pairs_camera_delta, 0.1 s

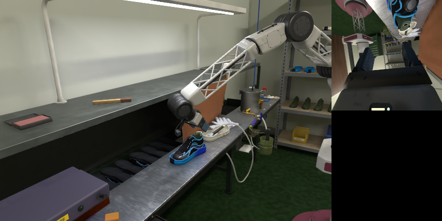R 173 78 1184, 58 52 63, -64 -19 75, 70. Camera 602, -4 -96 -29

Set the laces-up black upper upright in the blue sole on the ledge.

position x=+2 y=-1 z=-2 rotation rx=-0.1 ry=+0.1 rz=-0.1
